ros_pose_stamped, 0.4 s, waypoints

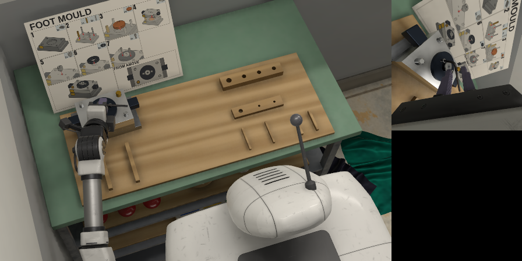R 763 246 139, 82 -28 -50, 48 -15 86, 22. Base. Camera -196 278 1684, 46 -15 -88, -30 -95 1
pose: {position: {x: 0.7629, y: 0.2459, z: 0.1392}, orientation: {x: 0.702, y: 0.508, z: 0.288, w: 0.407}}
gripper: {position: 0.0223}
base: {forward: 0.0000, left: 0.0000, turn_left: 0.000}

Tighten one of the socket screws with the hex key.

pose: {position: {x: 0.7438, y: 0.2644, z: 0.1471}, orientation: {x: 0.754, y: 0.544, z: 0.215, w: 0.300}}
